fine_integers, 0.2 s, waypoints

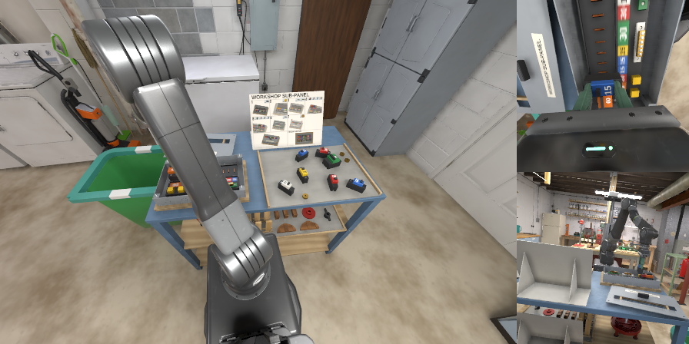R 520 204 145, 0 0 -100, -100 6 0, 39. Camera -91 -13 667, 66 -12 -74, -18 -98 0
51990,20367,14499,-21563,22825,45,3928

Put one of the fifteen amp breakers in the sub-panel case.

51959,20357,13125,-21458,23010,-46,46
